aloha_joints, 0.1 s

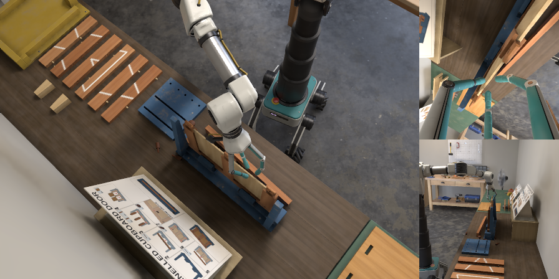R joints 98 16 -109 76 105 -52 -111, 722 60 1097, 18 37 -91, -96 26 -8, 29, tips 0 -17 201, 20 11 200, -21 9 200. Torso joints 519. Base. Camera 1042 177 2255, -29 -23 -93, -45 89 -8
[1.704, 0.285, -1.895, 1.326, 1.830, -0.912, -1.929, 0.16, 0.000, -0.017, 0.201, 0.020, 0.011, 0.200, -0.021, 0.009, 0.200, 0.519, 0.000, 0.000, 0.000]

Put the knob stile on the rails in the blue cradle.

[1.729, 0.288, -1.869, 1.326, 1.847, -0.953, -1.931, 0.27, 0.000, -0.028, 0.200, 0.026, 0.014, 0.200, -0.027, 0.014, 0.200, 0.520, 0.000, 0.000, 0.000]
